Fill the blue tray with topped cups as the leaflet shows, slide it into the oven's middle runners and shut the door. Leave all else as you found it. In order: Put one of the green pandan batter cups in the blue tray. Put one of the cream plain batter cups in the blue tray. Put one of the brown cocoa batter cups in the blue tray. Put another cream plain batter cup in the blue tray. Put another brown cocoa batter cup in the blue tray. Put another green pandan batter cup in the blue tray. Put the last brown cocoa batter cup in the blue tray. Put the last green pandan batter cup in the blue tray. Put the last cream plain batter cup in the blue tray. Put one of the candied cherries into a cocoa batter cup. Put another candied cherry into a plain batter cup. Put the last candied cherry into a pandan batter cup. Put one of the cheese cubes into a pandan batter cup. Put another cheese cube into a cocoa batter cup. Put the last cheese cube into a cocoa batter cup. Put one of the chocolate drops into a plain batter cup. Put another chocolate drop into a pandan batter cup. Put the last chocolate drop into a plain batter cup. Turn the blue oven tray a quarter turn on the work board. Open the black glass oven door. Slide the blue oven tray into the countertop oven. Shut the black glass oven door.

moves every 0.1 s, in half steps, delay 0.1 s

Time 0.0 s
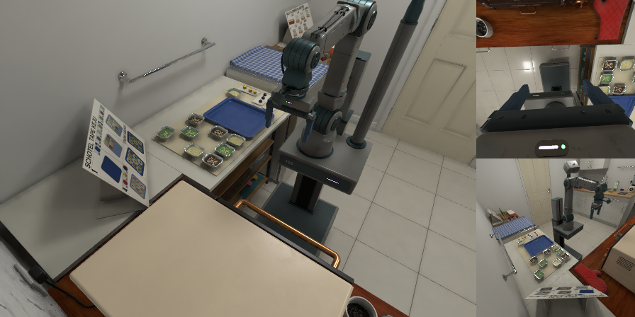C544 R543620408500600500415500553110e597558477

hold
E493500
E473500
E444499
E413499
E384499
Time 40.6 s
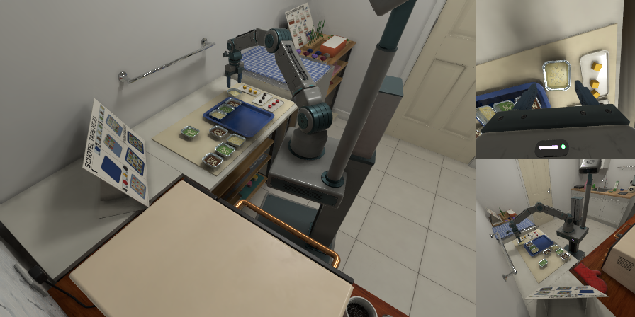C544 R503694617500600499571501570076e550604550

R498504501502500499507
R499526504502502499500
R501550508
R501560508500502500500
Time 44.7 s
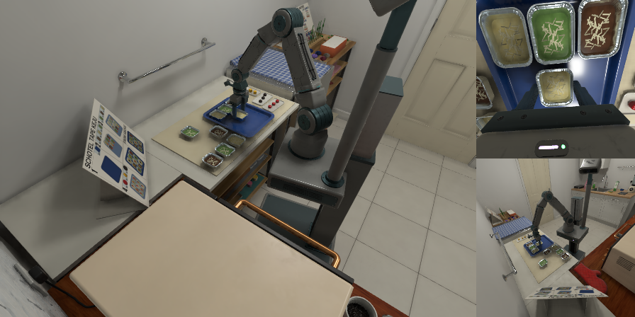C544 R510706557500600500558500582069e552578525

R500504500500498500504
hold
R500500500500500500500
hold
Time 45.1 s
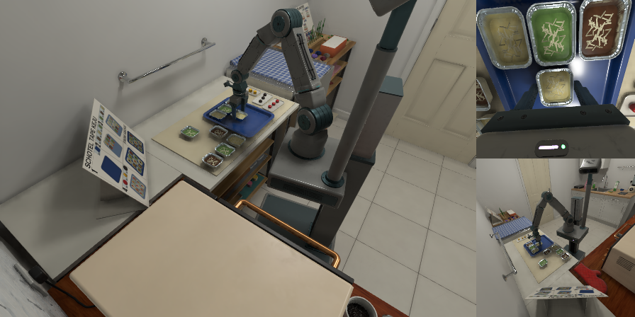C544 R510707557500600500557500582073e551578525

hold
hold
R500476500
R499450496500500500506
R488430479
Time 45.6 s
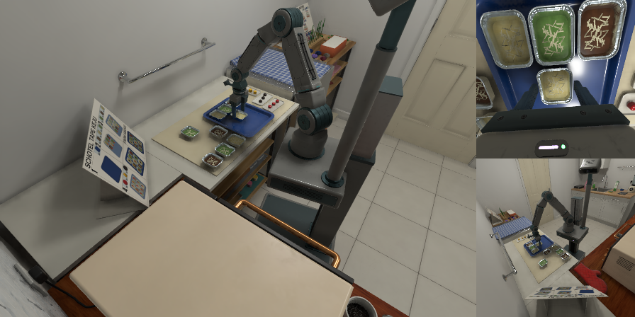C544 R510702557500600500557500582079e554576522

R473428459500502500500
R453454432500502500500
R439488409500504500500
R431506399
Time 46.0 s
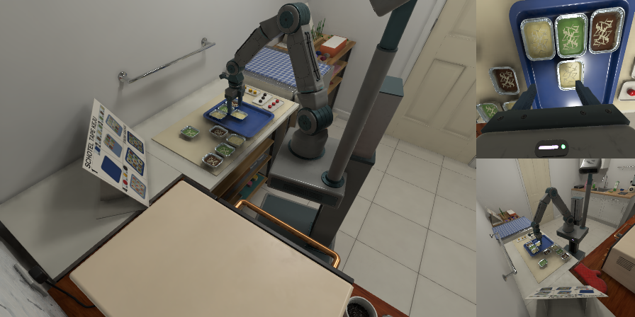C544 R501692543500600500559500581079e553571512

R432506401500502500500
R441506410498502501500
R451506426499504503500
R462504445
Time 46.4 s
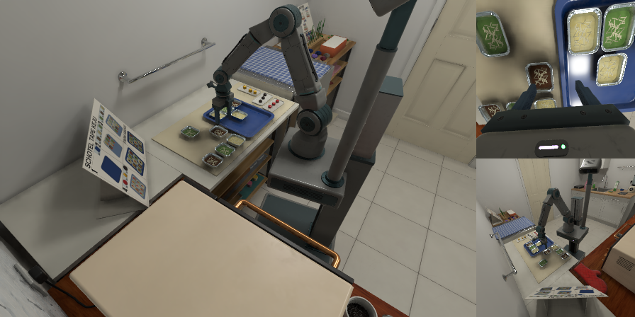C544 R488693524500600500561500580079e545571505

R474502462e485504494
R487500481500500500500e494504502
Re499502503
hold
